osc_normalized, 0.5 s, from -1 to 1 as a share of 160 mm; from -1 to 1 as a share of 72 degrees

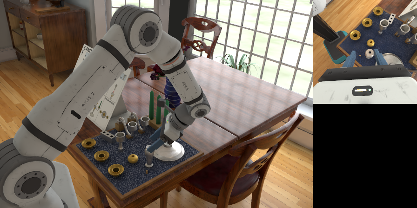R 468 222 132, -54 34 -77, 51 86 3, 57. Base. Camera 109 -573 787, 37 79 -49, 91 -41 3

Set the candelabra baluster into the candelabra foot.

[0.000, 0.094, -0.001, -0.068, -0.129, 0.166, -0.03, 0.000, 0.000, 0.000]
